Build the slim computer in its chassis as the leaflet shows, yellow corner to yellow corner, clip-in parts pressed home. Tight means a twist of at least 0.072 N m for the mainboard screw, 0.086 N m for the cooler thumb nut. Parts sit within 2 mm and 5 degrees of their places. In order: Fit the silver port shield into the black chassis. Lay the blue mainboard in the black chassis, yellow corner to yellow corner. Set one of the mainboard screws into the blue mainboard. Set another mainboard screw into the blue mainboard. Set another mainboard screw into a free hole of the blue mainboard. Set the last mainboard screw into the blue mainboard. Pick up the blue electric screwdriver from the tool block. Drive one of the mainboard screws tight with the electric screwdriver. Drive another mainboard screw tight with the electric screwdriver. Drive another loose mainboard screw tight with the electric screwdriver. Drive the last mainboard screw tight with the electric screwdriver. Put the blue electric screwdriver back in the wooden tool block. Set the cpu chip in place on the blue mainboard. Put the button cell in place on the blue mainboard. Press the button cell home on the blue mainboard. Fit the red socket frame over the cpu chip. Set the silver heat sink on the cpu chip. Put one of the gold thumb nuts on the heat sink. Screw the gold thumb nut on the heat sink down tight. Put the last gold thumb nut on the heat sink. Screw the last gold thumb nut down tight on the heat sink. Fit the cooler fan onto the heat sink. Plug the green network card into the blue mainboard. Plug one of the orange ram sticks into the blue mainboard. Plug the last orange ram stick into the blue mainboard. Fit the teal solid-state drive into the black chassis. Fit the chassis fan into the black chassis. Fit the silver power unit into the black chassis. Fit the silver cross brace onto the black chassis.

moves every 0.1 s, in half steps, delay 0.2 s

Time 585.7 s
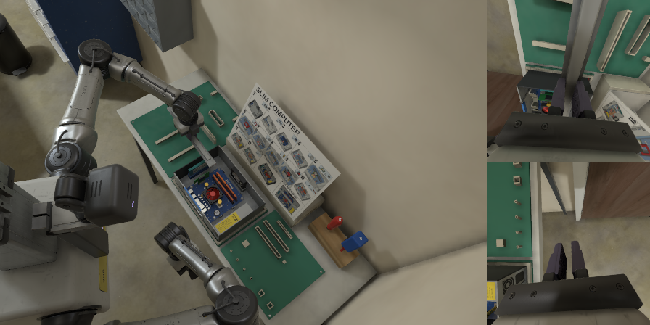C563 R481790291541582460429500429013e511714257 L468774413500600500581500559015e397715445

L573500407e623478467
L573500407499498498500e616480460
L570500407
L569500411
L556504427500498500500
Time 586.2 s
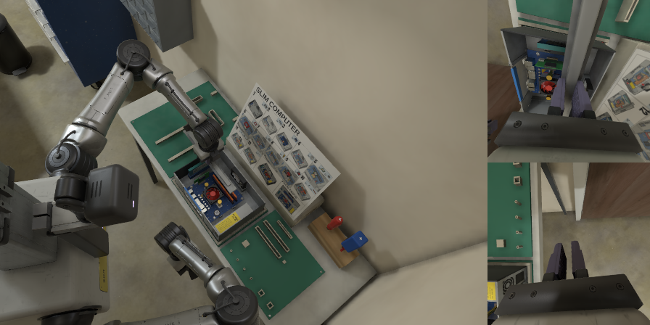C563 R481790291541582460429500429013e511714257 L489774386500600500580500560015e429707438

L539508450
L519516476
L505524493
L500536500
L500540500e509514495
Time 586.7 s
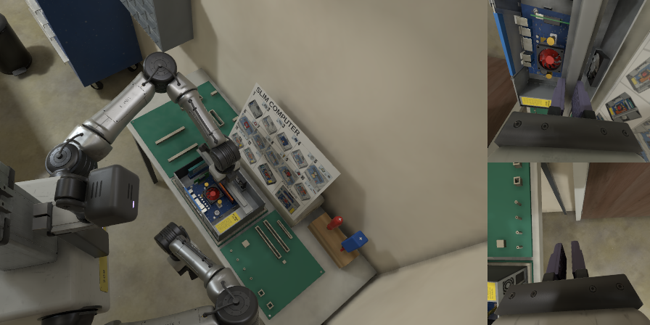C563 R481790291541582460429500429013e511714257 L501776370500600500579500561015e448707427

L500530500
hold
hold
hold
hold
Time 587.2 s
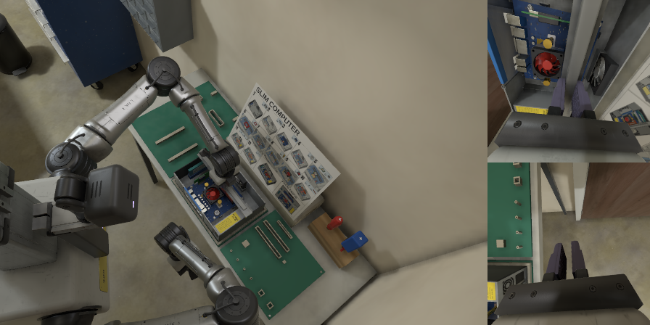C563 R481790291541582460429500429013e511714256 L501784369500600500579500561015e450710427

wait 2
L503498495503500503500
L508496491505500506500
L508502491508502506500
L503510495509502508500
L500516500508500506500
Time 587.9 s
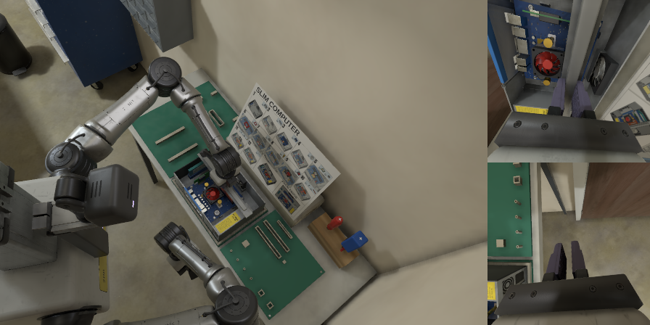C563 R481790291541582460429500429013e511714257 L502783369499600501579500561015e452709425

L498516501505500503500
L497510503
L495504507501498502500
L492502509
L492502509
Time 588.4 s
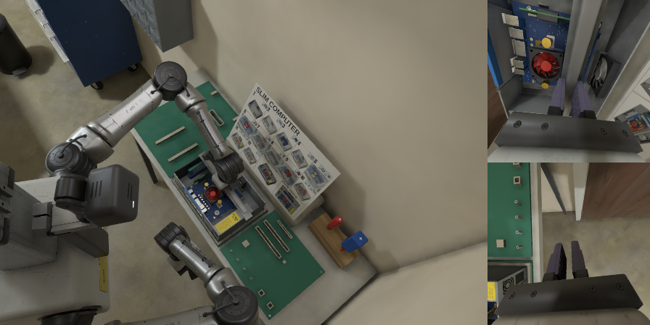C563 R481790291541582460429500429013e511714257 L502786368495600507579500561015e455710423

L492500509
L494500508
L494500508
hold
hold
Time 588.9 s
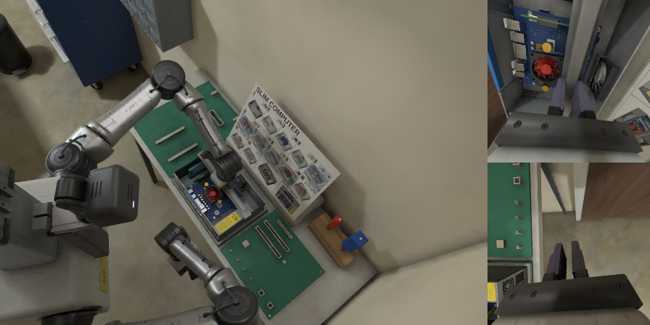C563 R481790291541582460429500429013e511714256 L501786369495600507579500561015e453710424

L495502507501500502500
L495506507
L495508507500500500500
L495508507500500500500
L495508507500500500500
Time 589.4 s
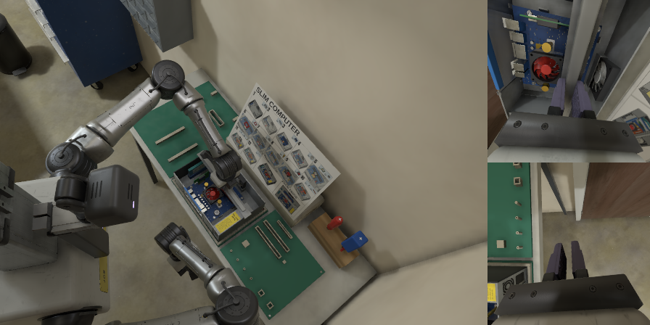C563 R481790291541582460429500429013e511714256 L501787370495600506579500561015e453711424

L497510505500500500500
L500510503500500500500
L502510499
L502510499
L502508499504500502500
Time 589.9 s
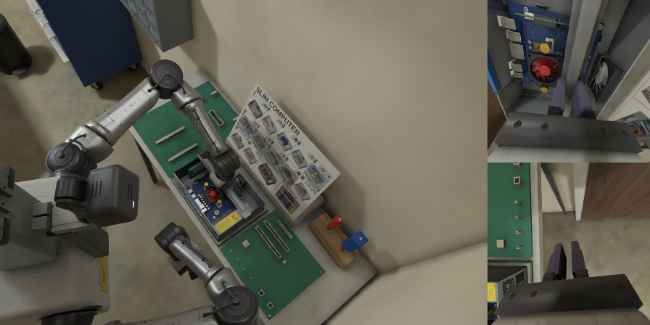C563 R481790291541582460429500429013e511714257 L501788370498600503579500561015e451712426

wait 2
L502510499
L502516499
L502520499
L500524500
L502528499
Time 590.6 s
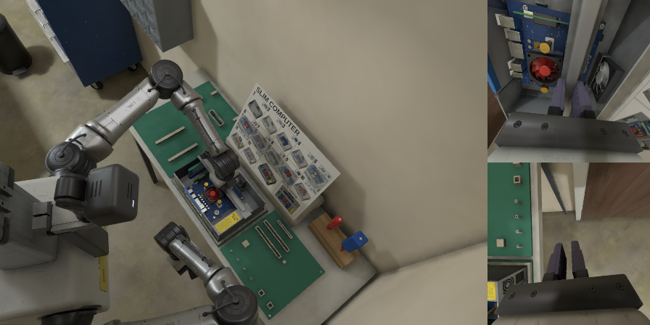C563 R481790291541582460429500429013e511714257 L501789370499600502579500561015e451713426

L502532499
L502534499
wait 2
L502524499
L502516499e512500490
L502506499e510494494
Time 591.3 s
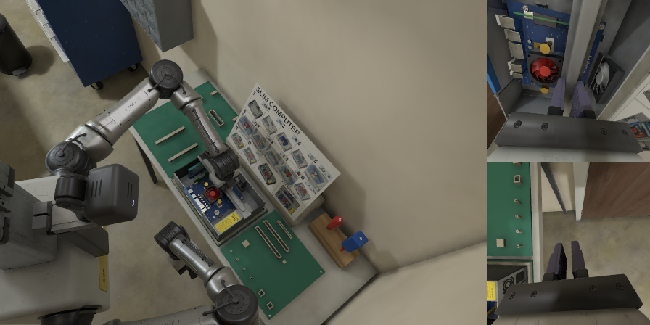C563 R481790292541582460429500429013e511714257 L501789370499600502579500561015e451713426

L502498499e511494491
hold
L502496499
hold
hold
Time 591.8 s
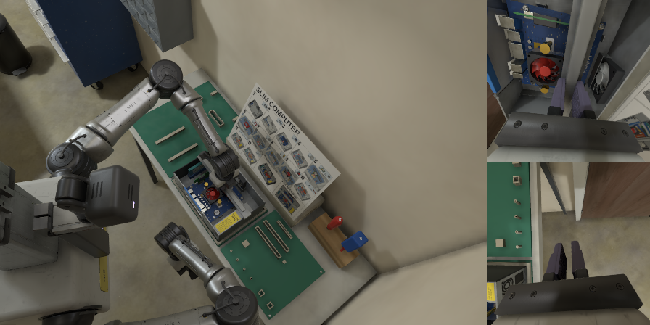C563 R481790291541582460429500429013e511714256 L501789370499600502579500561015e451712426

L500500500500500500500
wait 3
L500500500500500500510
L500500500500500500503
L500498500500500500540
L498482501501500502540
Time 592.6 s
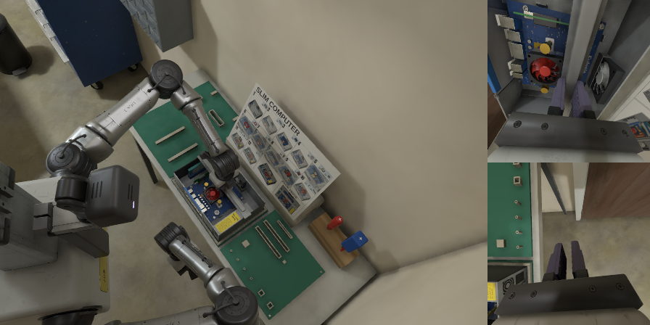C563 R481790291541582460429500429013e511714256 L501789370499600502579500561015e451712426

L495460507500500500540
L483444526500500500540
L464440550500500500540
L450438562500500500540
L446438569500500500540
